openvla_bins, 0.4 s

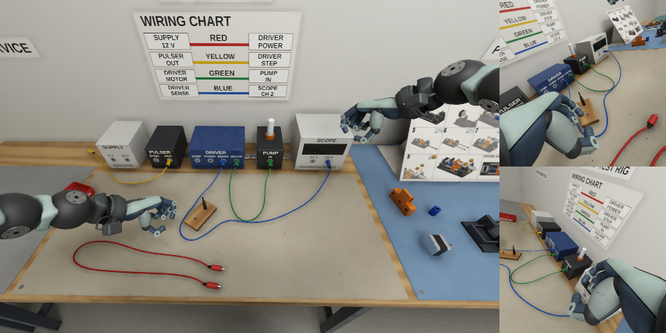R 234 -68 507, -39 77 51, -43 -64 64, 12, tips 14 22 91, 14 57 92, 5 37 62, -9 34 55. L -197 143 530, 46 74 49, -40 66 -64, 12, tips 14 -22 90, 14 -57 91, 5 -37 62, -8 -34 56. Base. Head 0 45. Camera 569, 0 -70 -71

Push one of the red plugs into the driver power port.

129 128 129 128 128 128 36 128 128 128 128 128 128 128 128 128 128 128 128 129 128 128 128 128 128 38 128 128 128 128 128 128 128 128 128 128 128 128 85 80 127 128 128
